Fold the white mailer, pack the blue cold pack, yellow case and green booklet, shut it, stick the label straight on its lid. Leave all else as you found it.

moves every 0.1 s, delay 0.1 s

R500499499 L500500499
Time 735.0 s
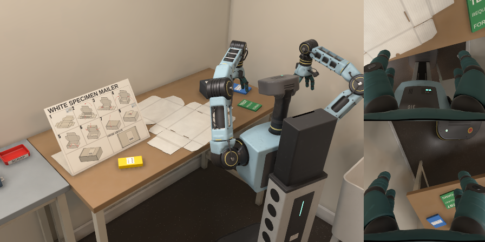C532 R653700654500600500410500456112t519434631i519566631m481566631r481434631e697668596 L567697642500600500590500544112t519566631i519434631m481434631r481566631e540661572

R500498499 L500498498
R500495499e500496501 L499495498e500496501
R499491498e500491500 L499491498e500491500
R499485498e500485500 L499485499e500485500
R499480498e500480500 L500481499e500480501
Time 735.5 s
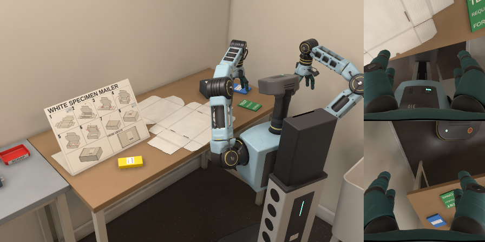C532 R653699654500600500410500456112t519434631i519566631m481566631r481434631e697667596 L567696642500600500590500544112t519566631i519434631m481434631r481566631e540660572

R500475499e500476501 L500475499e500476501
R500471499e499473501 L500471499e500474501
R500466499e498471501 L499466498e501473502
R499466498e498471500 L499467498e502473501
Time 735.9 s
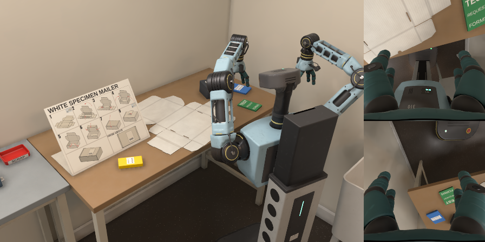C532 R653692654500600500410500456112t519434631i519566631m481566631r481434631e697659596 L567689642500600500590500544112t519566631i519434631m481434631r481566631e540652572

R499469498e499472500 L499469498e501473501
R499472498e500472500 L500472499e501473501
R500471499e500472501 L500471499e500473501
R500471499e499472501 L500471499e500473501
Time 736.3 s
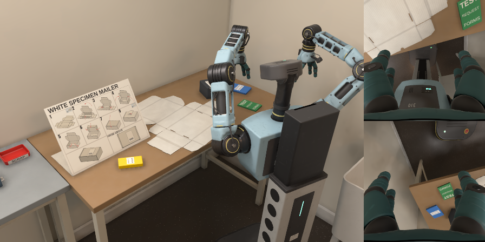C532 R653681654500600500410500456112t519434631i519566631m481566631r481434631e696650596 L567678642500600500590500544112t519566631i519434631m481434631r481566631e541643572

R499472499e500472501 L499472498e500473500
R499472498e500472500 L499472498e500473500
R499472498e500473500 L499473498e500472500
R500471498e500472500 L500472498e500473501
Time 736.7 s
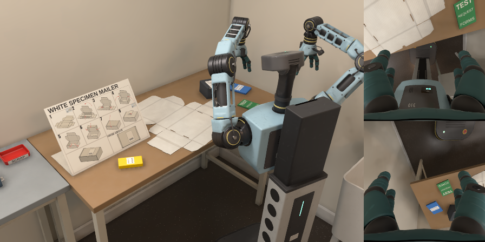C532 R653672654500600500410500456112t519434631i519566631m481566631r481434631e696640596 L567669642500600500590500544112t519566631i519434631m481434631r481566631e541634572

R500472498e500473500 L500472498e500473501
R500473499e500473500 L500473499e500473501
R499472499e500473501 L499472499e501473501
R499473499e500473501 L499473499e500473500
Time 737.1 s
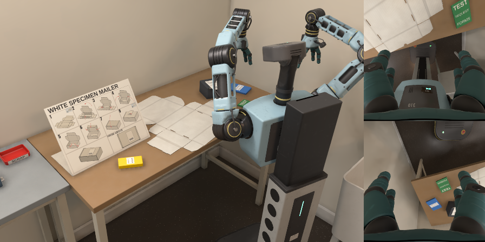C532 R653663654500600500410500456112t519434631i519566631m481566631r481434631e696631595 L567660642500600500590500544112t519566631i519434631m481434631r481566631e541625572

R499472498e500473501 L499472498e500473500
R499473498e500473500 L500473498e500473500
R500472498e500473500 L500472498e500473500
R500472498e500472500 L500472498e500473501
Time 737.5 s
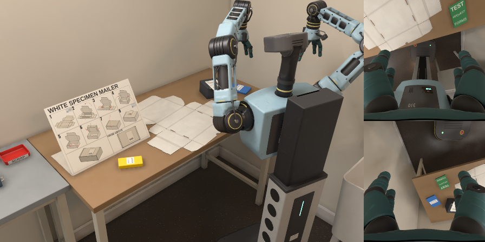C532 R653654654500600500410500456112t519434631i519566631m481566631r481434631e696622596 L567651642500600500590500544112t519566631i519434631m481434631r481566631e541616572

R500472498e500472500 L499472498e500473501
R499472498e500473501 L499473498e500473500
R499472498e500473501 L499473498e501473501
R499472499e500473501 L500472498e501473501
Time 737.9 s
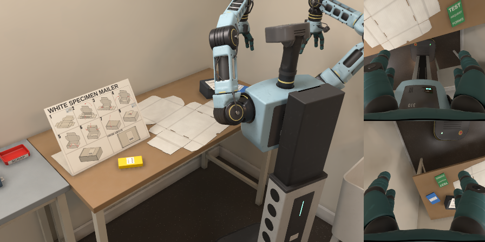C532 R653645654500600500410500456112t519434631i519566631m481566631r481434631e696613595 L567642642500600500590500544112t519566631i519434631m481434631r481566631e541607572

R500471499e500472501 L500471499e501473501
R500472499e500472501 L500472499e500472501
R499472498e500472500 L499472498e500472501
R499473498e500473500 L499474498e499473500
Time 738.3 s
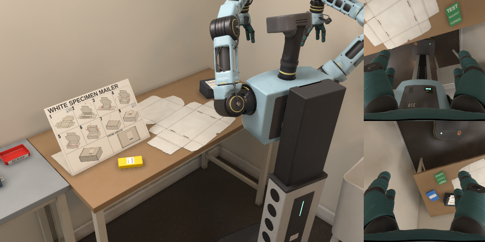C532 R653636654500600500410500456112t519434631i519566631m481566631r481434631e696604596 L567633642500600500590500544112t519566631i519434631m481434631r481566631e541598572

R499476498e501474500 L499476498e499473500
R499480498e502477500 L499481498e499475500
R500486498e502483501 L499486498e499482500
hold
